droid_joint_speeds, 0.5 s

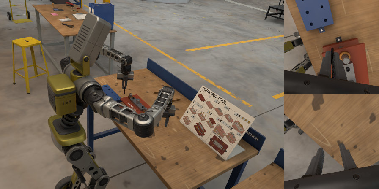R joints 114 77 -107 113 -83 94 -25, 374 -360 192, 0 -1 -100, 87 -50 0, 35. L joints 99 35 -95 110 -85 91 136, 406 120 172, 3 6 -100, 88 -47 -1, 5. Torso joints 415. Base. Camera -392 -1165 1032, 51 69 -51, 83 -55 10

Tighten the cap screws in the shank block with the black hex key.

[0.00, 0.00, 0.00, 0.00, 0.00, 0.00, 0.00, 0.68, -0.09, -0.50, 0.08, -0.51, 0.04, -0.04, -0.55, 1.00, 0.000, 0.000, 0.000, 0.000]
